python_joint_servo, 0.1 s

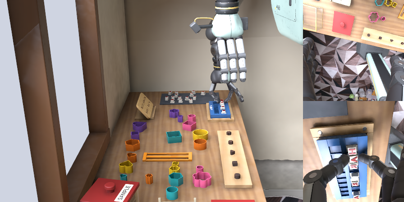R joints 40 85 -88 121 -51 -23 -54, 251 -404 45, -5 2 -100, -99 16 5, 15, tips 0 -16 144, 23 89 140, 0 16 147, -23 87 140. L joints -14 135 16 125 -60 32 -124, 417 357 409, 0 0 -100, 0 -100 0, 126, tips 0 76 145, 23 -74 147, 0 -74 147, -23 -74 147. Torso joints 801. Base. Camera 688 1465 726, -6 -94 -33, -100 8 -5
right.servo_j([0.701, 1.477, -1.527, 2.109, -0.886, -0.410, -0.941])
right.gripper.move(0.015)
right.move_thumb(0.000, -0.016, 0.144)
right.move_index(0.023, 0.089, 0.140)
right.move_middle(0.000, 0.016, 0.147)
right.move_ring(-0.023, 0.087, 0.140)
left.servo_j([-0.246, 2.349, 0.277, 2.179, -1.042, 0.562, -2.167])
left.gripper.move(0.126)
left.move_thumb(0.000, 0.076, 0.145)
left.move_index(0.023, -0.074, 0.147)
left.move_middle(0.000, -0.074, 0.147)
left.move_ring(-0.023, -0.074, 0.147)
torso.move(0.801)
base.move(0.000, 0.000, 0.000)

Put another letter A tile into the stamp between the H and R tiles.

right.servo_j([0.700, 1.476, -1.527, 2.107, -0.886, -0.408, -0.942])
right.gripper.move(0.022)
right.move_thumb(0.000, -0.022, 0.145)
right.move_index(0.023, 0.089, 0.141)
right.move_middle(0.000, 0.018, 0.147)
right.move_ring(-0.023, 0.086, 0.140)
